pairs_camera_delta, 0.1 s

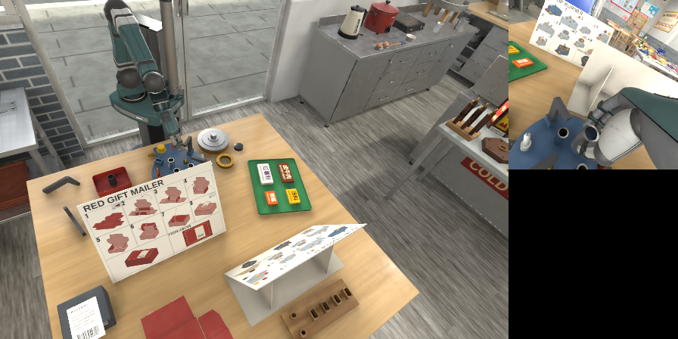R -303 -114 1123, 9 59 81, 27 76 -58, 20, tips 15 28 124, 24 62 125, 6 63 125. Base. Camera 1007, 13 -64 -76

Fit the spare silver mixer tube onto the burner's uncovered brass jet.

position x=+4 y=+21 z=+25 rotation rx=+0.0 ry=-0.1 rz=-0.6 grip=-15 thumb thumb_x=+2 thumb_y=+12 thumb_z=-3 index index_x=-1 index_y=-6 index_z=-2 middle middle_x=+0 middle_y=-6 middle_z=-2 | base forward=+0 left=+0 turn_left=+0.0
